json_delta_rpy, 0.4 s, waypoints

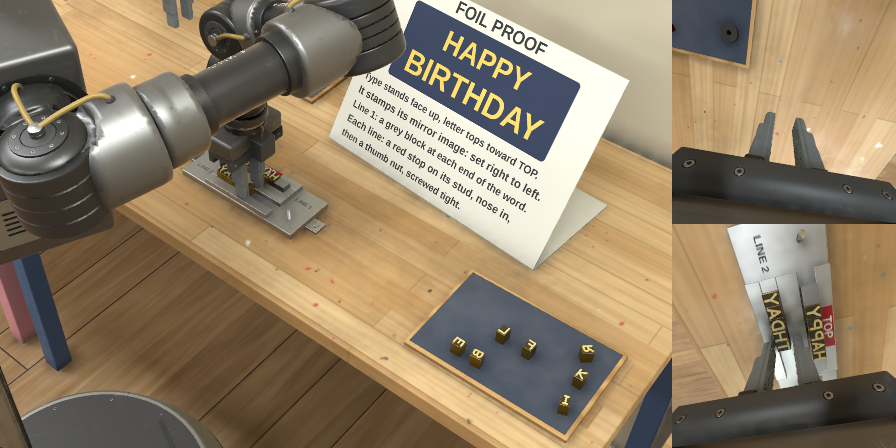R 373 2 36, 0 0 -100, 91 41 0, 23. L 403 361 119, 0 0 -100, -91 -41 0, 23. Base. Camera -10 -1035 1055, 32 63 -71, 89 -45 1

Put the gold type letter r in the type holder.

{"right": {"position": {"x": 13.3, "y": -18.0, "z": 40.0}, "rotation": {"roll": 0.1, "pitch": -0.1, "yaw": -10.4}}, "left": {"position": {"x": -0.8, "y": -0.5, "z": -0.5}, "rotation": {"roll": 0.3, "pitch": -0.3, "yaw": 0.1}}, "base": {"forward": 0.4, "left": 0.0, "turn_left": 0.0}}
